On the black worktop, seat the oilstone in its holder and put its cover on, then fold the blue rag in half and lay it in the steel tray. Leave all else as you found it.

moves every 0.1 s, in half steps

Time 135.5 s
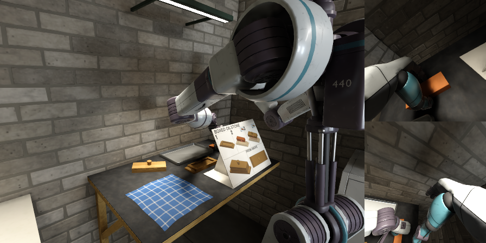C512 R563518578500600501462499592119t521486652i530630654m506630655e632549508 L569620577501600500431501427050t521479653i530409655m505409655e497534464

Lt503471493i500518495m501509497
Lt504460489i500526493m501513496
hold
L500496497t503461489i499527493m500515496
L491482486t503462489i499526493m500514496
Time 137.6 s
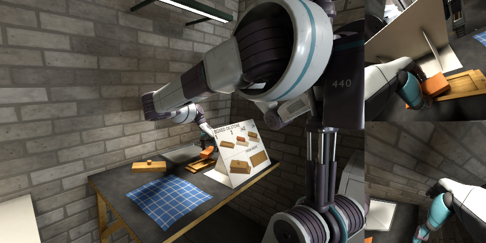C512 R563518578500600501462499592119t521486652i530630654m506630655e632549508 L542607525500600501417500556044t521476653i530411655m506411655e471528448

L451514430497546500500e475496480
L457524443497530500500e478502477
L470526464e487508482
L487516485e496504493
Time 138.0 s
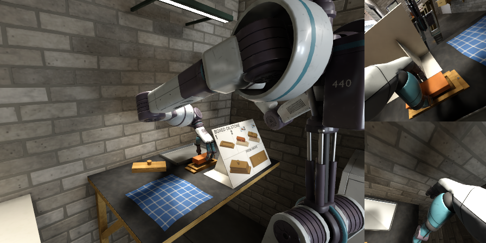C512 R562518578500600501461499592119t521486652i530630654m506630655e632549508 L533612514501600501432500573044t521476653i530411655m506411655e467528443

L496504496499500501500
hold
hold
hold
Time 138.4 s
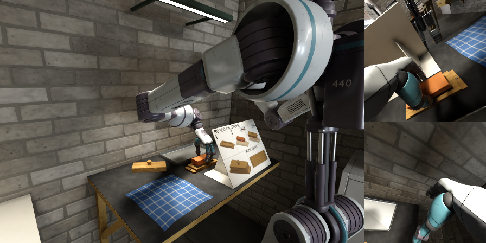C512 R563518578500600501462499592119t521486652i530630654m506630655e633549508 L533613513500600500432500573044t521476653i530411655m506411655e466528443

hold
hold
hold
hold
L498502496503500500500
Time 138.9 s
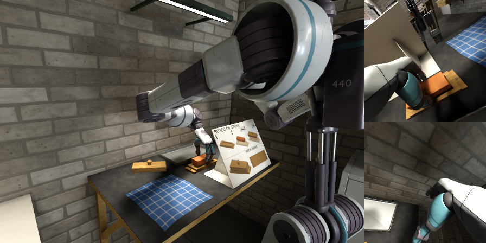C512 R563518578500600501462499592119t521486652i530630654m506630655e632549508 L533613513500600500432500573044t521476653i530411655m506411655e466528443

L498508493504500501500
L500512494
L501512499
L500514500
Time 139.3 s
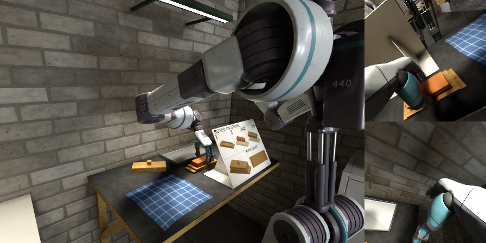C512 R562518578500600501462499592119t521486652i530630654m506630655e632549508 L532616513500600502432498573044t521476653i530411655m506411655e466530442

L500514500
L500508500
hold
hold
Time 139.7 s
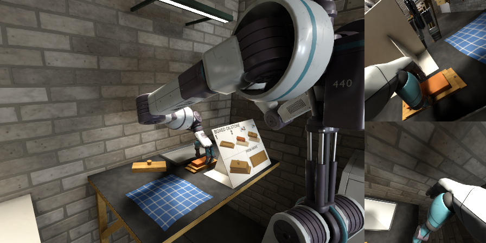C512 R563518578500600501462499592119t521486652i530630654m506630655e633549508 L533617513500600501432499573044t521476653i530412655m506411655e467530442

hold
L500506500t501482496i500512497m500506498
L500504500t500494499i500504499m500502499
Lt500501500i500499500m500499500
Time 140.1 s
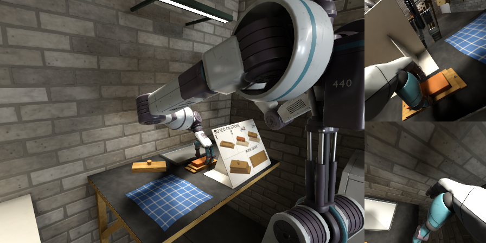C512 R563518578500600500462499592119t521486652i530630654m506630655e633549508 L533617513500600501432499573046t521477653i530412654m506411654e467531442

L499502499
L499500499i500498500m500499500
L497498497t500499500m500498500
L485492489501496501500t500502500i500496500m500496500
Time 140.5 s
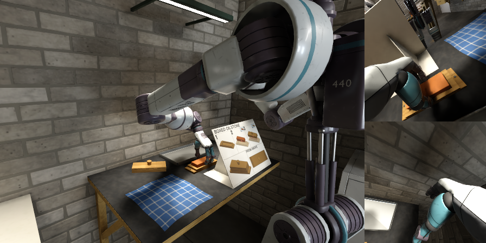C512 R563518578500600500462499592119t521486652i530630654m506630655e633549508 L532617512500600502431499573049t521479653i530410654m506409655e466531442

L469484477501490501500t501505500i500491500m500493500
L452480466503474500500t501508500i500490500m500491500
L441480458501458499500t500509500i500489500m500490500e431484419
L439484460500448500500t500510500i499490500m500490500
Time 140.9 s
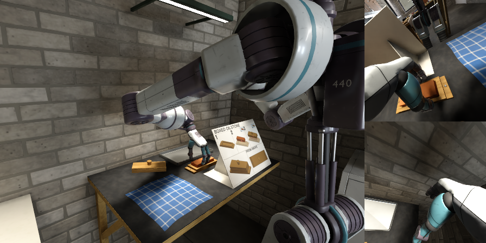C512 R563518578500600500461499592119t521486652i530630654m506630655e632549508 L522613505498600502417497556069t521487653i530398655m506398655e456528430

L447486469501444499500t500510500i499489500m500489500
L452490475500442497500t500511500i500489500m500489500
L453490478500442497500t500511500i500489500m500489500
L451490479501442499500t500509500i500491500m500491500e457482414
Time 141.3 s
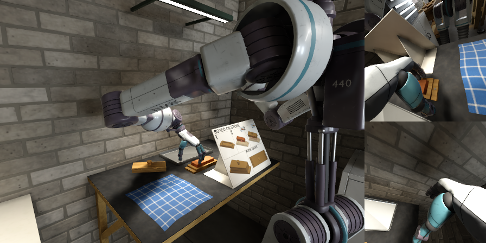C512 R563518578500600501462499592119t521486652i530630654m506630655e632549508 L512610500498600501401498517096t521501654i530384655m506385655e445526412

L450490481503442500500t500505500i500495500e460476416
L448490482501442499500e465478418
L449492485501442499500e470480420
L446490491501442499500
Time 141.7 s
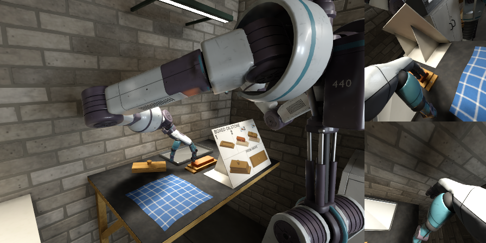C512 R563518578500600500461499592119t521486652i530630654m506630655e632549508 L501608497498600501403498474103t521504654i530381655m506381655e438522395

L447486495501442499500
L449490496501442499500
L448492500501442501500
L446488505501444501500
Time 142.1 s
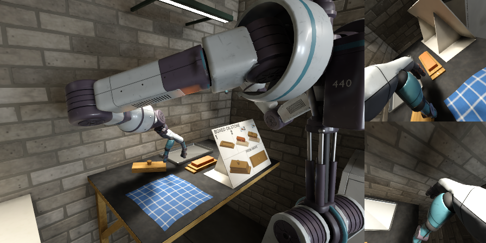C512 R563518578500600501461499592119t521486652i530630654m506630655e632549508 L489606496498600500423499437103t521504654i530381655m506381655e434517382

L446488507501444499500e489474459
L445492509501442499500
L447492510503442500500
L449494510501442501500
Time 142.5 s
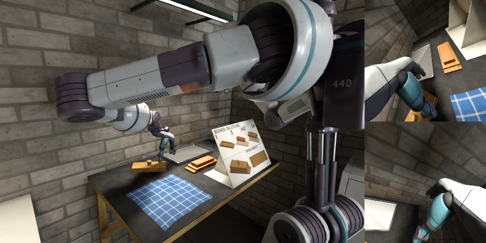C512 R563518578500600501462499592119t521486652i530630654m506630655e632549508 L478604498500600500455500411103t521504654i530381655m506381655e432513374

L447494510501442501500
L444496510501442501500
L441500508501442501500
L431506504501446501500
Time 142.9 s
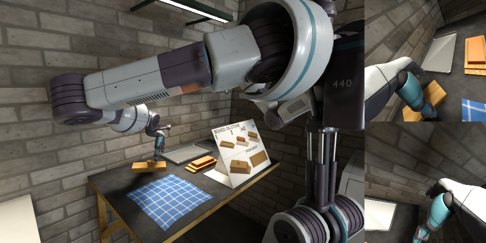C512 R563518578500600501462499592119t521486652i530630654m506630655e632549508 L466603500500600500495500400103t521504654i530381655m506381655e432514369

L426514500501454501500
L439522495501470501500
L462526494499484501500
L480518495499494501500
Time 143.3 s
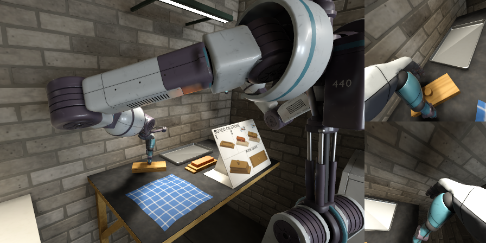C512 R562518578500600501462499592119t521486652i530630654m506630655e632549508 L455607499501600500515500401103t521504654i530381655m506381655e433515367

L494508500
hold
hold
L500518500
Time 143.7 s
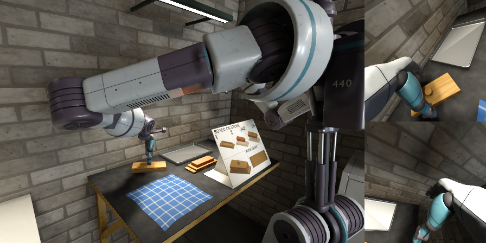C512 R563518578500600501462499592119t521486652i530630654m506630655e632549508 L455608500500600500515500401103t521504654i530381655m506381655e433516367

L500534500
L499546501500502500500e503514511
L500546503e503514511
L500542503503502500500
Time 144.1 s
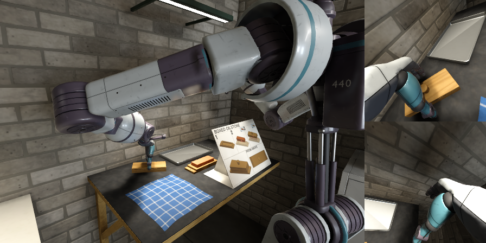C512 R563518578500600501462499592119t521486652i530630654m506630655e632549508 L455617500500600500514500401103t521504654i530381655m506381655e433519369

L501536501
L500522500
hold
hold
hold
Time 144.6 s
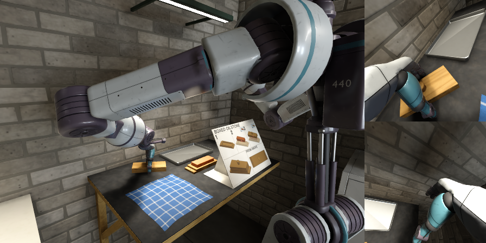C512 R563518578500600501462499592119t521486652i530630654m506630655e632549508 L455621500500600501514501401103t521504654i530381655m506381655e434521370

Li500501500m500501500
Lt500496500i500505500m500505500
Lt500493500i500508500m500508500
Lt500490500i500510500m500511500
Lt500490500i500511500m500511500
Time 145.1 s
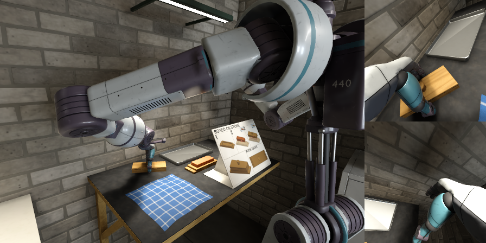C512 R563518578500600501462499592119t521486652i530630654m506630655e632549508 L455621500500600501514501401088t521497654i530389655m506389655e434521370

Lt500490500i500511500m500511500
Lt500491500i500504500m500505500
Lt500497500m500501500
Lt500489500i500508500m500504499
Lt501474497i500519498m500510498
L499496501t502462494i500527496m500514497
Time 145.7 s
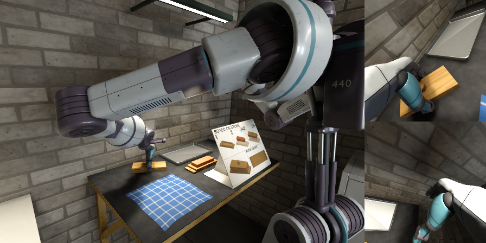C512 R563518578500600501462499592119t521486652i530630654m506630655e632549508 L455621500500600501514501401071t521489654i530398655m506397654e434521370

L500476503
L502450504t503460492i499528495m500517497
L514430502500508500500t503461493
L534424499500520500500t503464494i499526496m500515498
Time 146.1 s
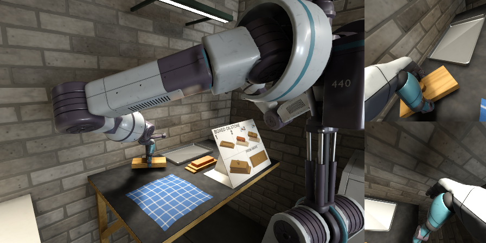C512 R562518578500600501462499592119t521486652i530630654m506630655e632549509 L456612501500600501512501401069t521488654i529399655m505398654e433518368

L554438495500538500500t502466495i500523497m501513498
L565460492499552499500t502469495i500521497m501512498e492466506
L566480491499560499500t501472496i500519498m501511498
L561486494499562499500t501474497i500518498m500510498
